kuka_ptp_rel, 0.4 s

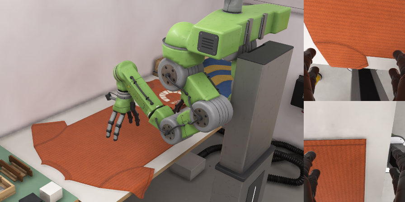R joints 20 -35 43 107 113 156 -88, 321 -286 886, 0 0 -100, -100 0 0, 126, tips 18 -74 147, 18 74 147, -18 74 147, -18 -74 147. L joints -8 -56 93 82 105 165 -153, 353 161 990, 0 0 -100, 9 -100 0, 126, tips 18 74 147, 18 -74 147, -18 -74 147, -18 74 147. Torso joints 749. Base. Camera -530 1148 1776, 54 -72 -44, -78 -63 6

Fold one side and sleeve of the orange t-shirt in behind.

L: PTP_REL {A1 3.41, A2 5.37, A3 -17.48, A4 12.14, A5 0.03, A6 0.06, A7 17.25}
